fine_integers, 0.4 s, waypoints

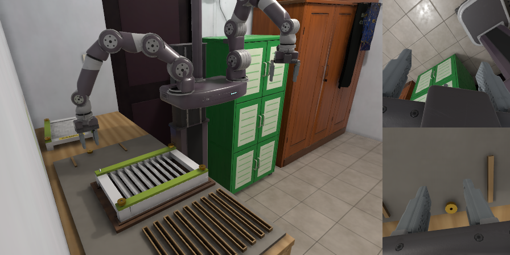R -96 -601 98, 1 0 -100, 0 -100 0, 47. L 326 209 354, 0 0 -100, -71 -70 0, 94. Base. Camera 982 -780 592, -75 53 -39, 58 81 -2
-9648,-60088,9814,-31405,-78,-125,4681,32552,20918,35433,28968,-12082,11,9400,0,0,0

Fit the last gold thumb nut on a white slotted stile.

-17792,-59680,8553,-31410,-93,14,4681,32510,20906,35447,28970,-12082,12,9400,-19,1,0
